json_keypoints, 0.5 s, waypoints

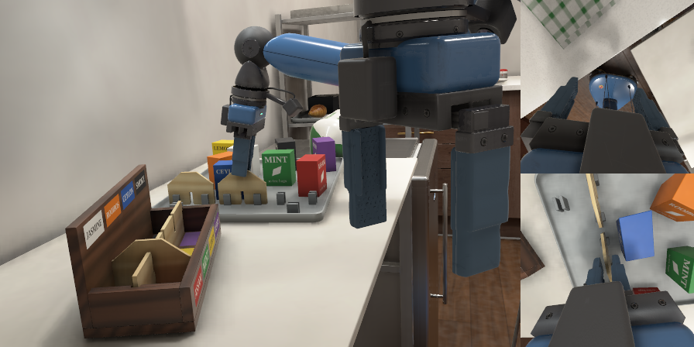R 430 -480 76, 16 -12 -98, -62 -78 0, 17. L 562 156 165, 0 0 -100, 0 -100 0, 94. Base. Camera 787 418 287, -39 -89 -23, -91 42 -8
{"right": {"points": [410.7, -465.4, 193.8, 441.8, -465.6, 76.4, 418.4, -494.9, 76.3]}, "left": {"points": [562.1, 155.9, 284.8, 562.0, 98.9, 164.8, 562.0, 212.9, 164.8]}, "base": [0.0, 0.0, 0.000]}

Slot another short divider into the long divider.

{"right": {"points": [410.8, -465.4, 187.1, 436.7, -472.4, 69.7, 424.1, -488.5, 69.7]}, "left": {"points": [561.9, 156.2, 284.4, 561.9, 99.2, 164.4, 561.9, 213.2, 164.4]}, "base": [-0.1, 0.2, 0.001]}
